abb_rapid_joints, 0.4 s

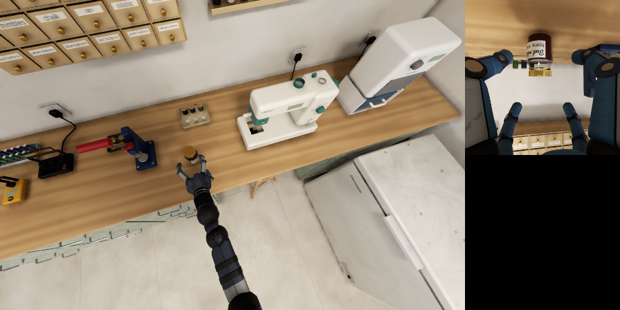R joints -11 -1 94 0 -35 -45, 502 102 1032, 83 17 -53, 23 76 60, 112, tips 0 -64 146, 64 0 147, 0 64 146, -64 0 146. Torso joints 674. Base. Head -13 68. Camera 255 -13 1738, 36 -9 -93, -23 -97 0
MoveAbsJ [-11.2,-0.7,94.3,-0.5,-35.5,-44.6], vmax, fine, tool0;
g_MoveTo 112.0;
Set_thumb [0.0,-64.1,146.5];
Set_index [63.6,0.0,146.7];
Set_middle [-0.4,63.8,146.3];
Set_ring [-63.7,0.0,146.5];
Set_torso [673.8];
Set_base [0.0,0.0,0.0];
Set_head [-13.4,68.4];

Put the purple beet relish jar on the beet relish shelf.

MoveAbsJ [-10.8,5.8,81.0,0.2,-28.6,-44.9], vmax, fine, tool0;
g_MoveTo 111.9;
Set_thumb [0.0,-64.3,146.4];
Set_index [63.9,0.0,146.7];
Set_middle [-0.5,63.3,147.0];
Set_ring [-63.2,0.0,146.4];
Set_base [-0.1,-0.1,0.0];
